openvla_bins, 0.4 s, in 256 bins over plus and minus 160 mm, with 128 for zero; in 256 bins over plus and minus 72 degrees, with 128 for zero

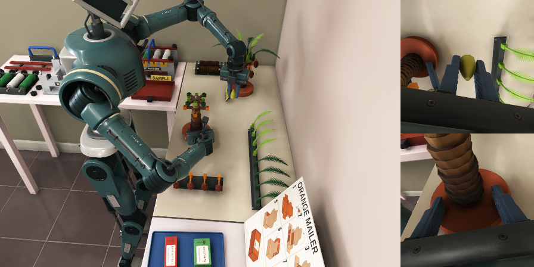R -13 -13 1406, -14 -30 94, 99 -10 12, 70. L 143 -169 1365, 1 75 67, 94 22 -26, 22. Base. Camera 1823, 0 -75 -66

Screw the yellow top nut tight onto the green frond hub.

128 128 128 128 128 128 161 72 112 91 128 127 127 37 128 128 128
